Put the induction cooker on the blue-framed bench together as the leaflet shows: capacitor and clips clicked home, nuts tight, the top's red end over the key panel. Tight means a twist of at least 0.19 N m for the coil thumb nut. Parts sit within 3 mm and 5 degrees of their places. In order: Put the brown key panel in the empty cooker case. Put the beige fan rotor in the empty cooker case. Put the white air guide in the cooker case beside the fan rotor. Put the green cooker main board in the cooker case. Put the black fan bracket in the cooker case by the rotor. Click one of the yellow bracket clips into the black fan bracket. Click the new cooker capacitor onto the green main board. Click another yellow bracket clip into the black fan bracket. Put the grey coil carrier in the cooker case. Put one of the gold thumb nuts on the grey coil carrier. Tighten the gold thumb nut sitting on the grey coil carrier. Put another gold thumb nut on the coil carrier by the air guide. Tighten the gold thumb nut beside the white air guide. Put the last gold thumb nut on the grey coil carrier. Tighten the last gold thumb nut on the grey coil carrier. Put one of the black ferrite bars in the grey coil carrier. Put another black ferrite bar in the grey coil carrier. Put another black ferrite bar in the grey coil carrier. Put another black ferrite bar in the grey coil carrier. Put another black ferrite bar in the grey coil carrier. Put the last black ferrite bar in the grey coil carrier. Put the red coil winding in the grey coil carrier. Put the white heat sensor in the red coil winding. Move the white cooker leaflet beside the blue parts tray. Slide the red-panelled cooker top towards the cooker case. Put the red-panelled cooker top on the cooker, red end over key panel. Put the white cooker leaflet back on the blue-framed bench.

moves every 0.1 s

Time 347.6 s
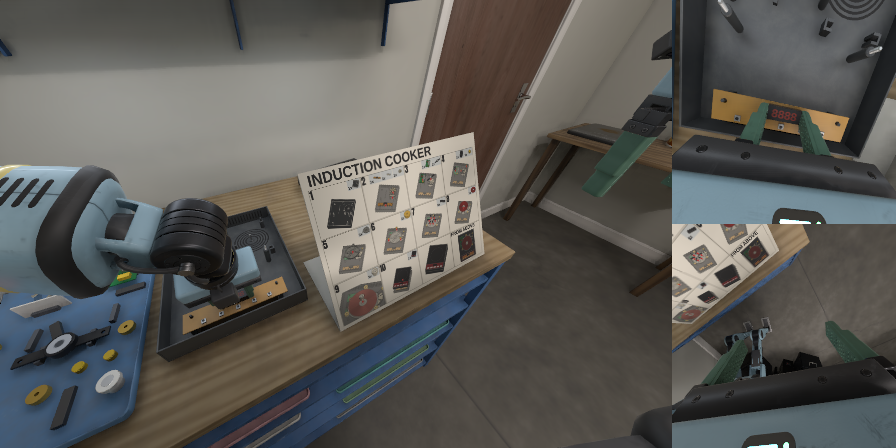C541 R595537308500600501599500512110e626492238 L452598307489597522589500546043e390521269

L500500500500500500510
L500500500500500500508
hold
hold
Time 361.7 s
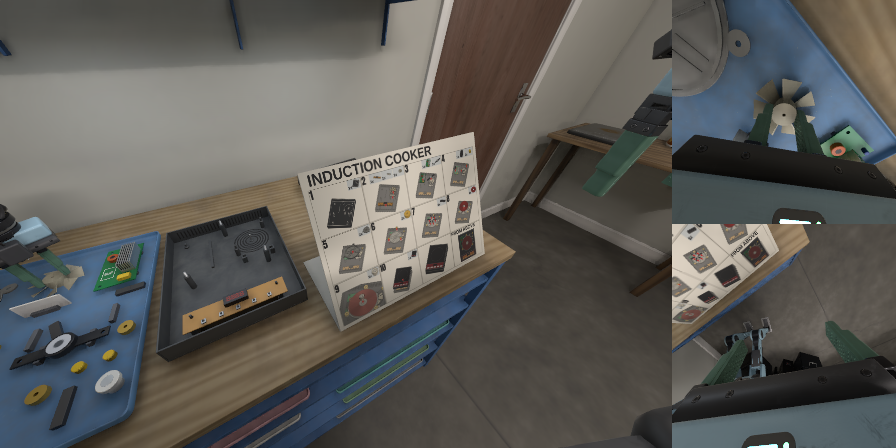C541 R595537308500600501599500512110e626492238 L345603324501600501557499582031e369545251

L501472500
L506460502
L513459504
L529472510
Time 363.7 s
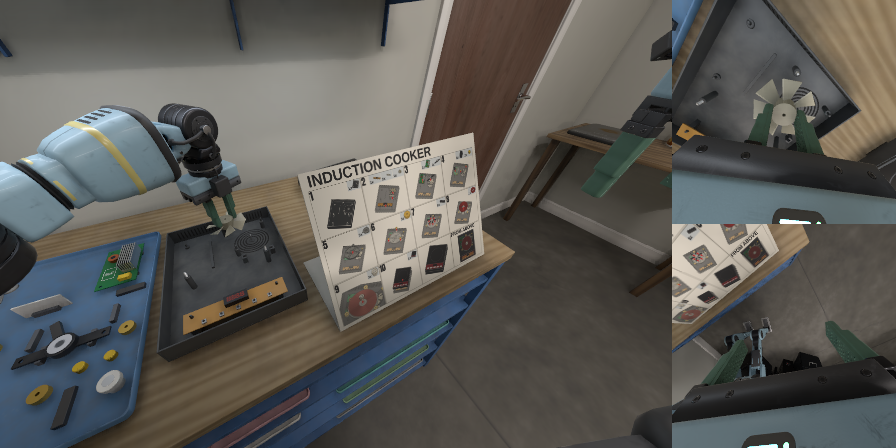C541 R595538309500600501599500512110e626492238 L437586354500600499554501584031e407538282

L533514510
L518521505
L506523502
L499516501
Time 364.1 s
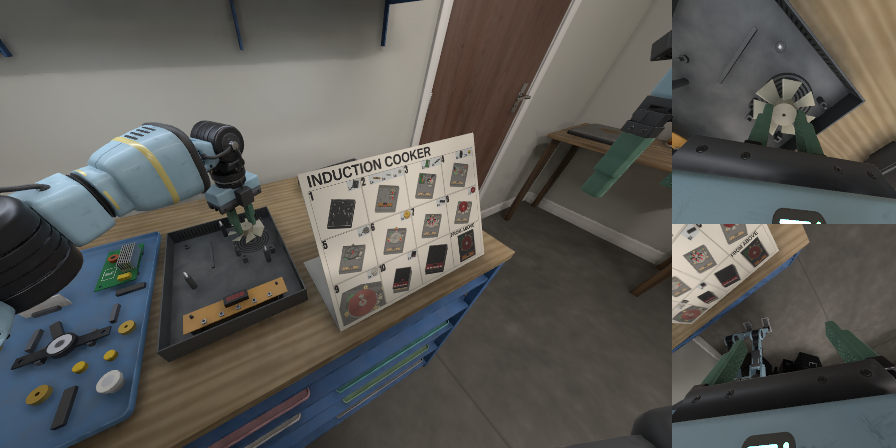C541 R595538309500600501599500512110e626492238 L444595355500600499554501584031e414542285

hold
hold
hold
L500501500
L501502502
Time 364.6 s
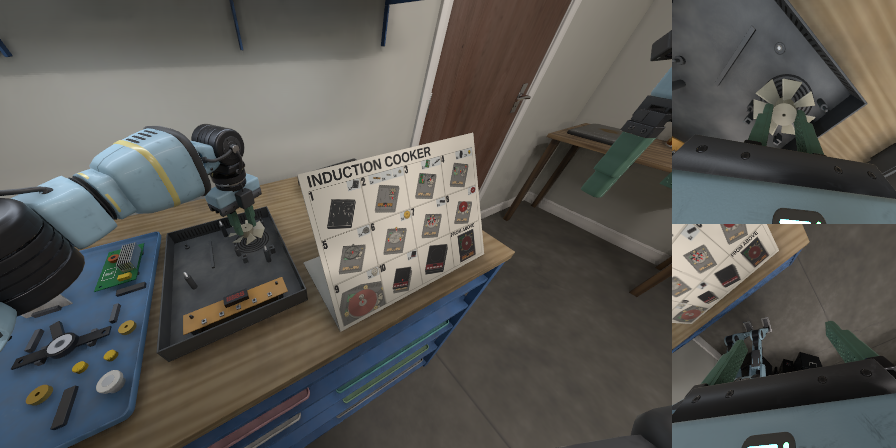C541 R595538309500600501599500512110e626492238 L444596356500600499554501584031e414543285

L503504503
L503505502
L501505500
L499505500
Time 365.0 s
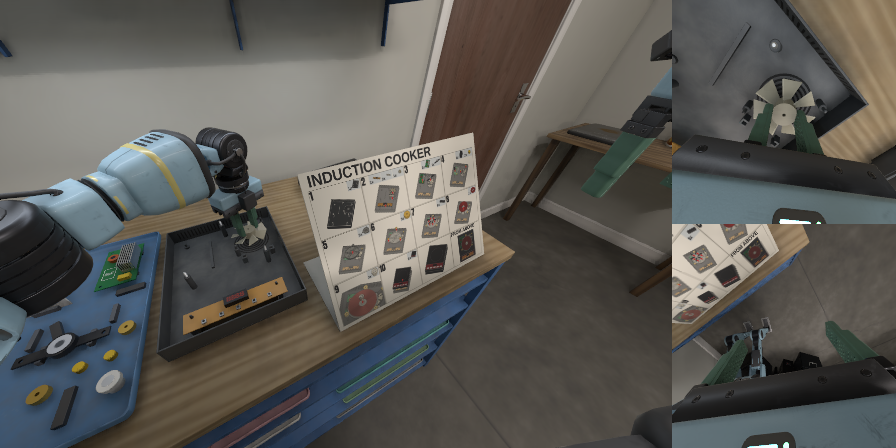C541 R595538309500600501599500512110e626492238 L445598356500600499554501584031e416544285

L500506500
L500506500
L500506500
L500505500
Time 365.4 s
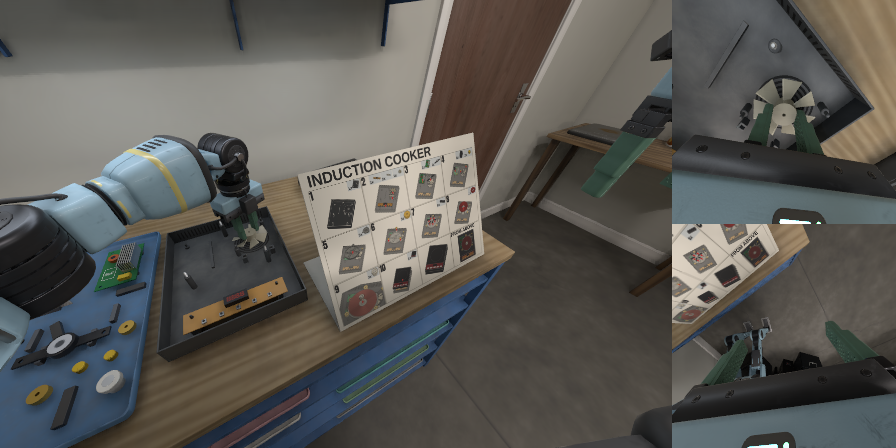C541 R595538309500600501599500512110e626492238 L445600356500600499554501584031e416545285

L500505500
L500505500
L500506500
L500506500
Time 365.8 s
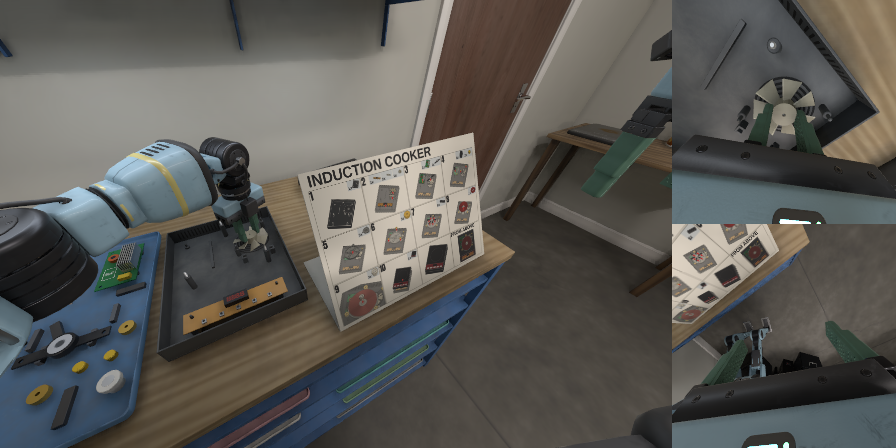C541 R595538309500600501599500512110e626492238 L445602357500600499554501584031e416546286

L500505500
L500500500
hold
hold
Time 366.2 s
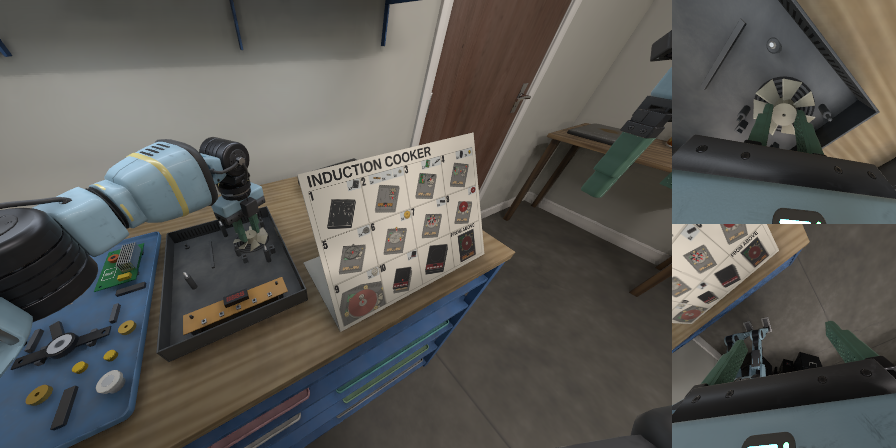C541 R595538309500600501599500512110e626492238 L445602356500600499554501584031e416546285

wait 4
L500501500
L500502500
L500503499
L500504499
hold
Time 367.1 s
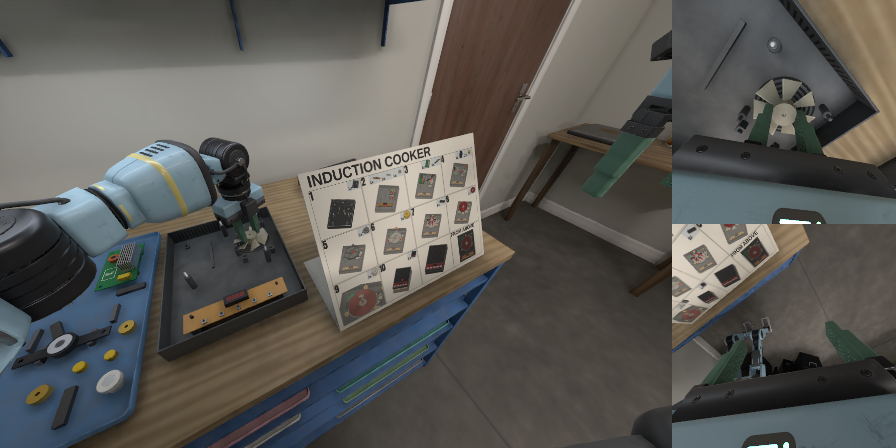C541 R595538309500600501599500512110e626492238 L445602356500600499554500584031e415546285

L501503499
hold
L501503500
hold
L500503501
hold
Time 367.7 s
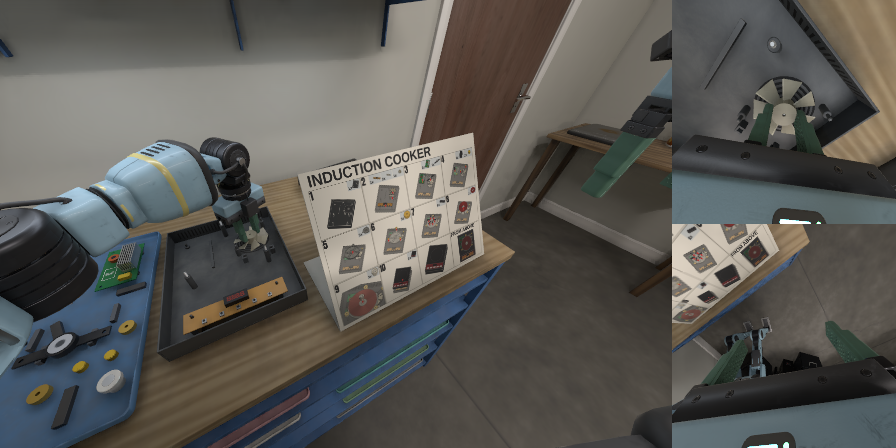C541 R595538309500600501599500512110e626492238 L445602357500600499554501584031e416546286

L499503500
hold
L500503499
hold
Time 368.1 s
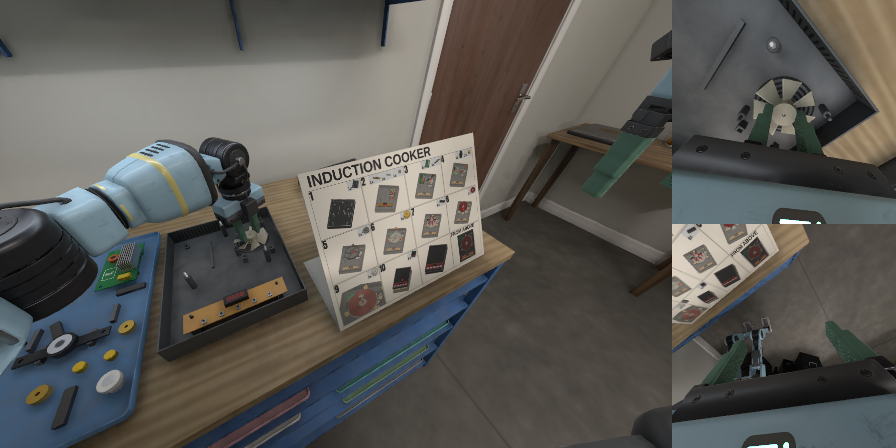C541 R595538309500600501599500512110e626492238 L445602357500600499554500584031e416546286

hold
L500500500500500500500
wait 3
L500500500500500500510
hold
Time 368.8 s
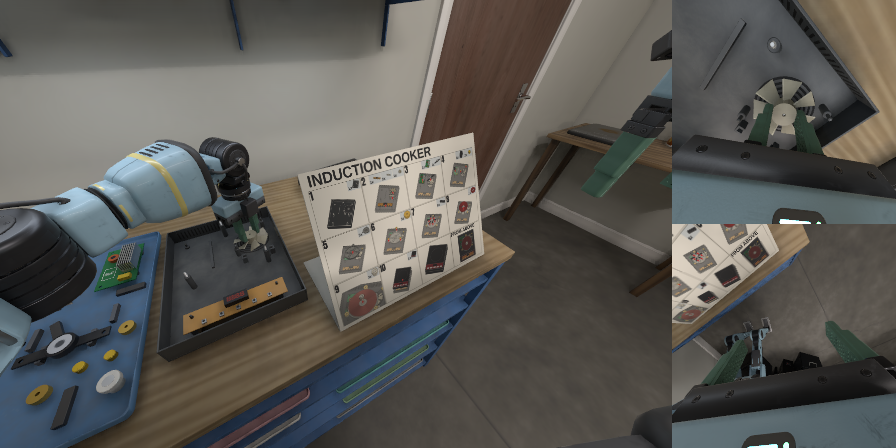C541 R595538309500600501599500512110e626492238 L445602356500600499554500584033e415546285

hold
hold
hold
L500491500
L500478500
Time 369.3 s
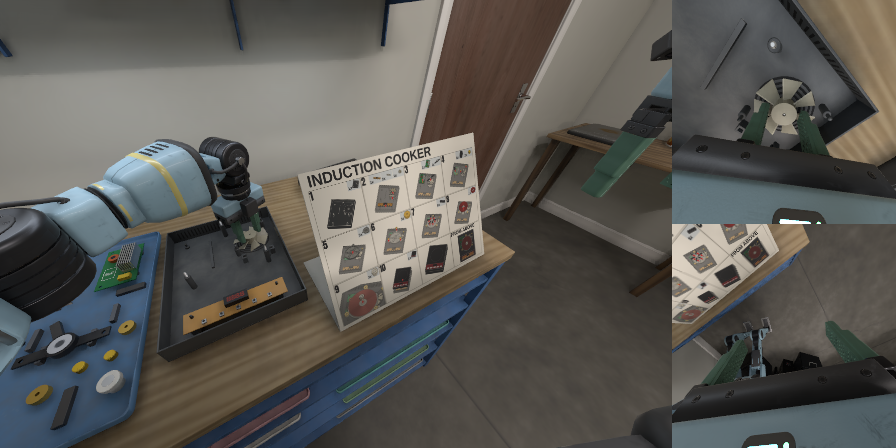C541 R595538309500600501599500512110e626492238 L445601356500600499554500584041e416545285

L491470495500502500500
L478472487500504500540
L464482481500506500500
L457492477500507500500
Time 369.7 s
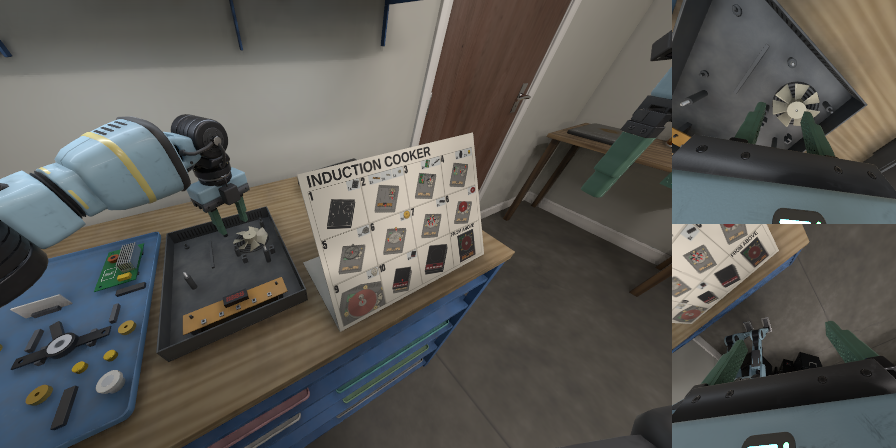C541 R595538309500600501599500512110e626492238 L436590352500600500559500581057e405540281

L454499475499508500500
L454500474499508500500
L454500474500508500500
L453500474500508499500
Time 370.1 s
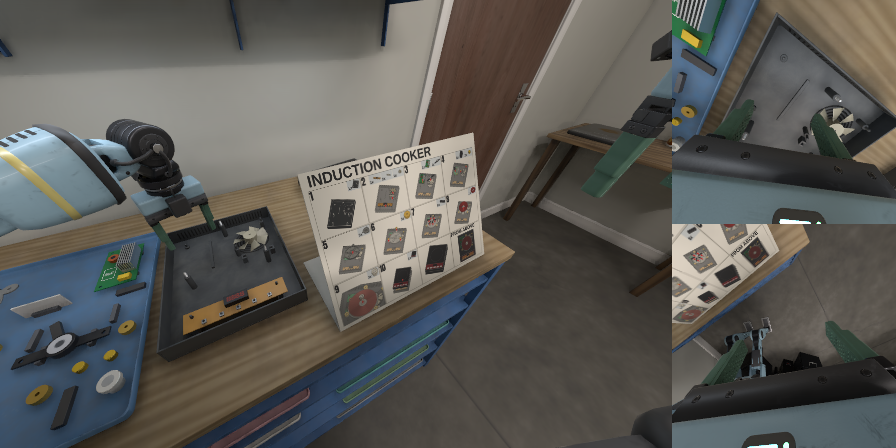C541 R595538309500600501599500512110e626492238 L416590341500600500568500573081e386541270

L453500474499508499500
L454500474499508500500
L454500474500509500500
L454500474500508500500
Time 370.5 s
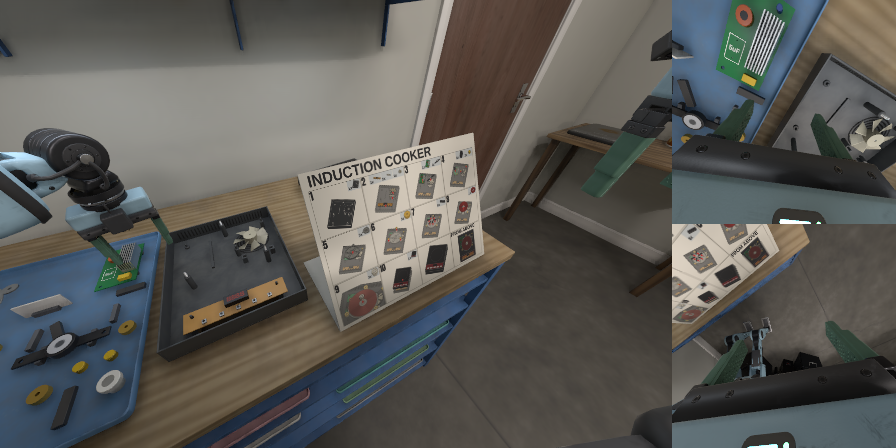C541 R595538309500600501599500512110e626492238 L396589330500600500577499564081e373542256

L454500474500508500500
L454500474500508500500e481498469
L453501474499508500500
L454500474499508500500
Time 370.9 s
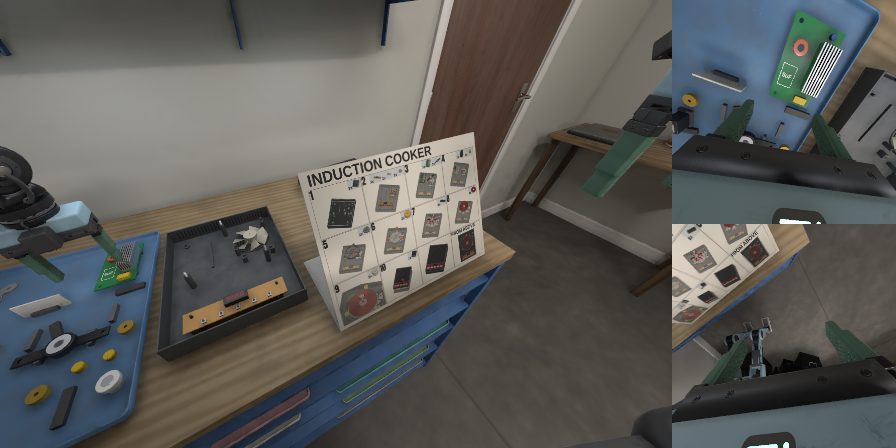C541 R595537308500600501599500512110e626492238 L376589319501600500584499554081e364541242

L455500475500508500500
L456501475500508500500
L465507480500506500500
L479515488500503500500
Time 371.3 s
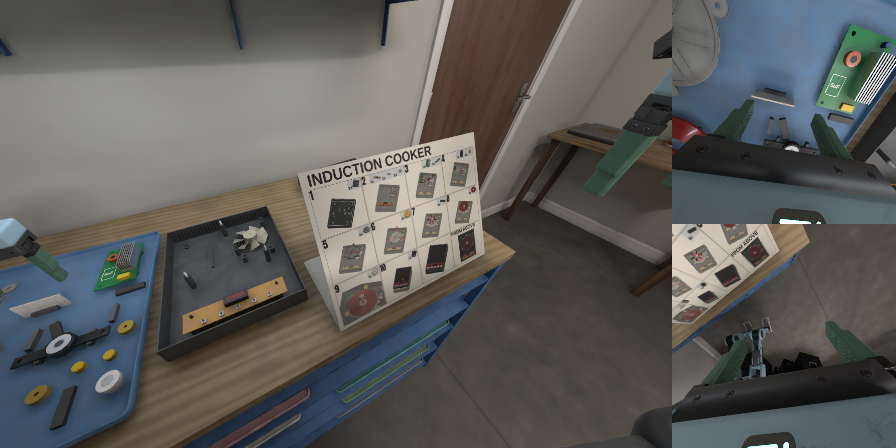C541 R595537308500600501599500512110e626492238 L358590309501600501590499544081e360542232

L490515495
L497507499500501501500
L500501500
L500500500500500500500
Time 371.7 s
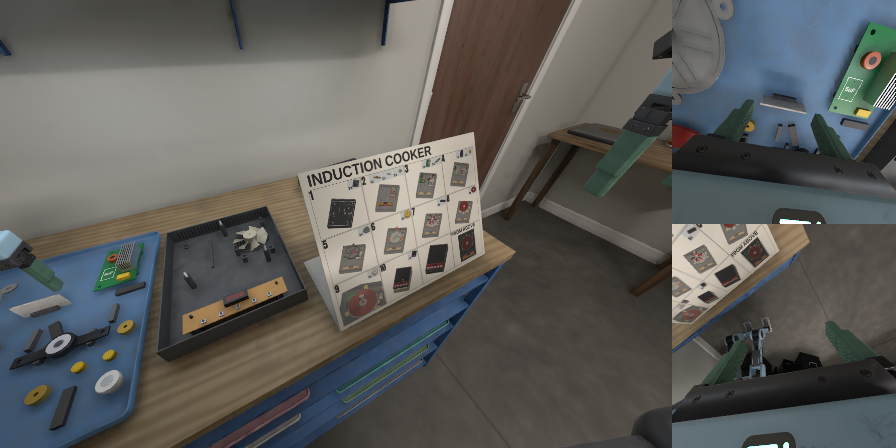C541 R595537308500600501599500512110e626492238 L355594307500600501590499543081e359544230

L500500500
hold
hold
L501509500
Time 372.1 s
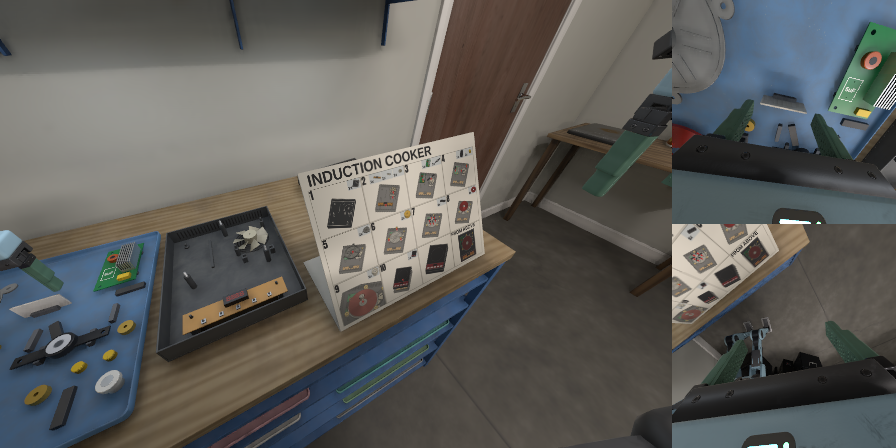C541 R595537308500600501599500512110e626492238 L355594308501600501590499543081e359544230

L501517500
L500518499
L500513500
L500507500
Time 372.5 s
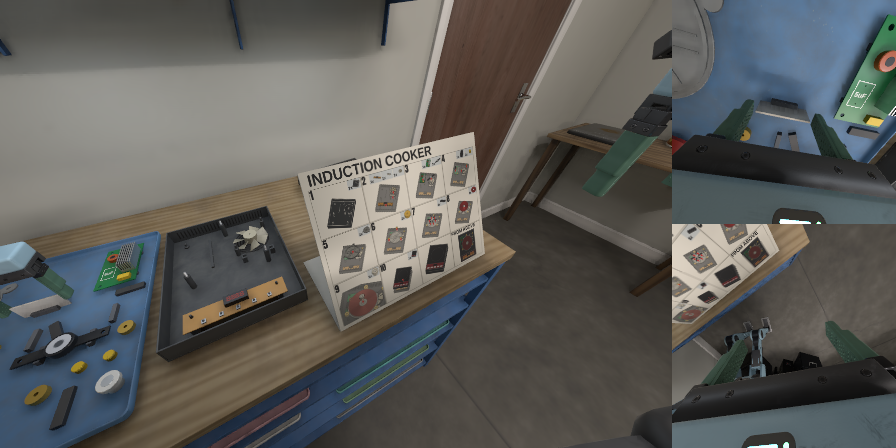C541 R595537308500600501599500512110e626492238 L355601307501600501590499543081e359545230

L500502500
hold
L500500500500500500460
L500500500500500500460
L500500500500500500460
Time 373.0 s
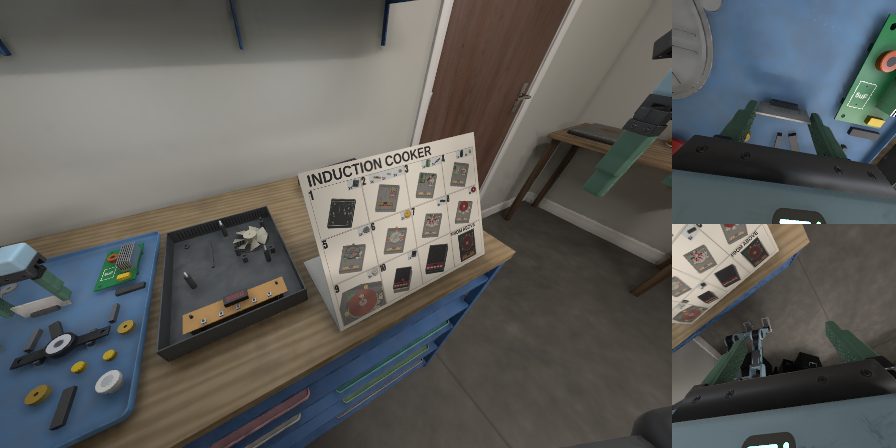C541 R595537308500600501599500512110e626492238 L355601307501600501590499543071e359546230

L500500500500500500490
L500500500500500500490
L500500500500500500490
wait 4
L500486500
L501471501e500488501
L507461503e502487505
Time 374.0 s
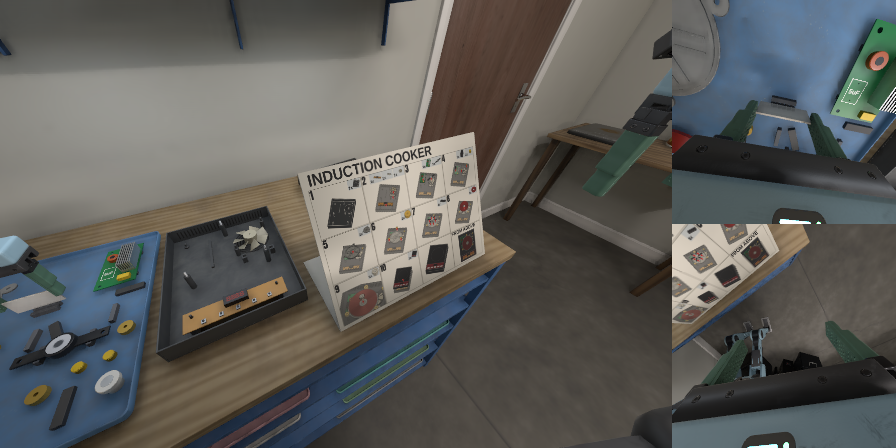C541 R595537308500600501599500512110e626491238 L355595307501600501590499543071e359543230

L515459505e503490509
L530473511e505492514
L544491517e507496520
L552498520e509497524
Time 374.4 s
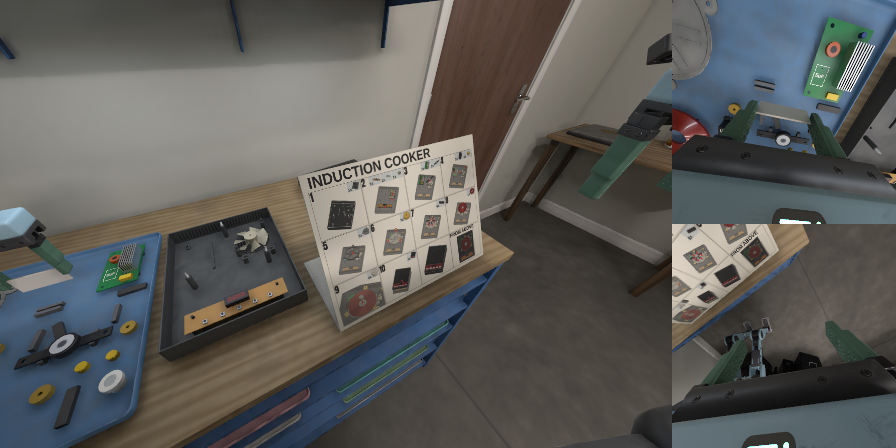C541 R595538309500600501599500512110e626492239 L368585312500600501590499543071e361541236

L552500519500499500500e511498526
L551499519e512497525
L551500519
L552501519
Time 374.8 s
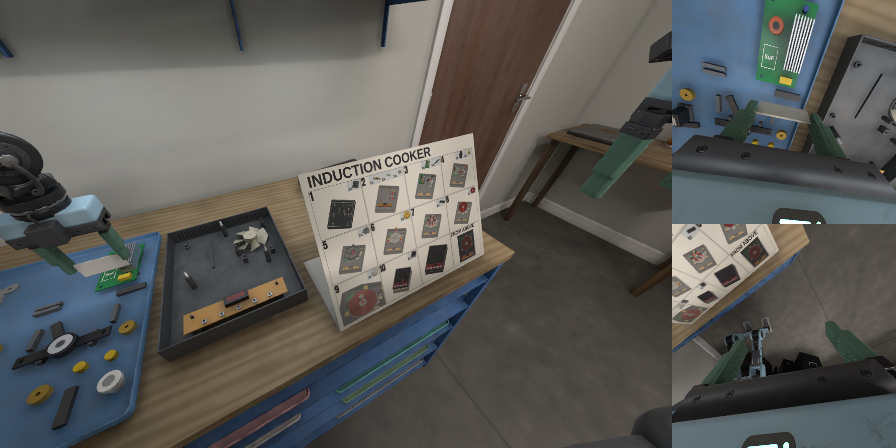C541 R595538309500600501599500512110e626492238 L390584320500600500590500544071e367540247

L553499520
L552500519
L552500519
L552501519500499500500e528495531
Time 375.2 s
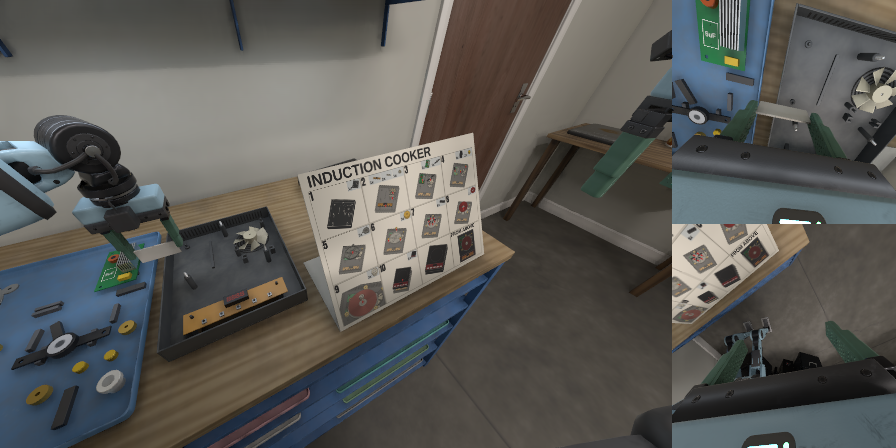C541 R595538309500600501599500512110e626492238 L413584328500600500590500544071e377539260

L552501519
L551500519
L551500519
L551500519
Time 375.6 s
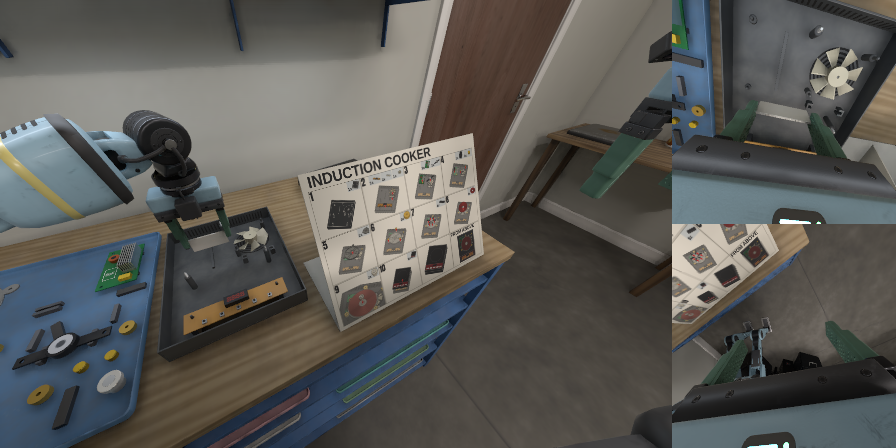C541 R595538309500600501599500512110e626492238 L435585336500600500589500545071e391538273

L549502518
L540509514
L528517510
L514524505
